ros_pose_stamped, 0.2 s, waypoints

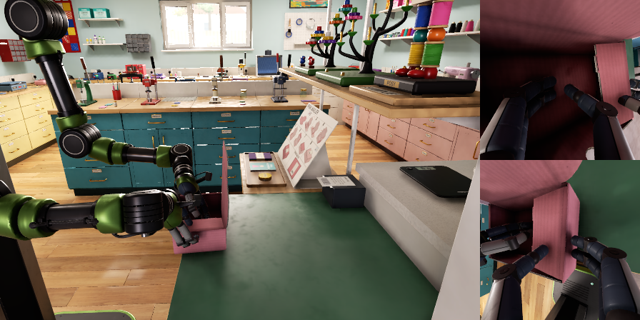R 523 -84 68, 32 46 -83, 21 -89 -41, 34, tips 0 -27 145, 12 25 147, -12 25 147. L 544 30 27, 40 -48 -78, -17 -87 45, 11, tips 0 15 146, 12 -14 147, -12 -12 146. Base. Camera 642 -750 514, 2 94 -35, 100 -3 -1
right_pose: {position: {x: 0.5231, y: -0.0845, z: 0.0676}, orientation: {x: -0.954, y: -0.065, z: -0.181, w: 0.229}}
right_gripper: {position: 0.0344}
right_thumb: {thumb_x: 0.0000, thumb_y: -0.0266, thumb_z: 0.1452}
right_index: {index_x: 0.0115, index_y: 0.0248, index_z: 0.1466}
right_middle: {middle_x: -0.0115, middle_y: 0.0248, middle_z: 0.1466}
left_pose: {position: {x: 0.5438, y: 0.0299, z: 0.0275}, orientation: {x: 0.943, y: -0.033, z: 0.220, w: 0.249}}
left_gripper: {position: 0.0111}
left_thumb: {thumb_x: 0.0000, thumb_y: 0.0151, thumb_z: 0.1456}
left_index: {index_x: 0.0115, index_y: -0.0139, index_z: 0.1467}
left_middle: {middle_x: -0.0115, middle_y: -0.0123, middle_z: 0.1461}
base: {forward: 0.0000, left: 0.0000, turn_left: 0.000}

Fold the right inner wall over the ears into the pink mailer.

right_pose: {position: {x: 0.5251, y: -0.0816, z: 0.0535}, orientation: {x: -0.969, y: -0.050, z: -0.187, w: 0.152}}
right_gripper: {position: 0.0334}
right_thumb: {thumb_x: 0.0000, thumb_y: -0.0255, thumb_z: 0.1451}
right_index: {index_x: 0.0115, index_y: 0.0252, index_z: 0.1467}
right_middle: {middle_x: -0.0115, middle_y: 0.0252, middle_z: 0.1467}
left_pose: {position: {x: 0.5415, y: 0.0312, z: 0.0167}, orientation: {x: 0.944, y: -0.033, z: 0.216, w: 0.247}}
left_gripper: {position: 0.0315}
left_thumb: {thumb_x: 0.0000, thumb_y: 0.0154, thumb_z: 0.1457}
left_index: {index_x: 0.0115, index_y: -0.0139, index_z: 0.1471}
left_middle: {middle_x: -0.0115, middle_y: -0.0533, middle_z: 0.1501}
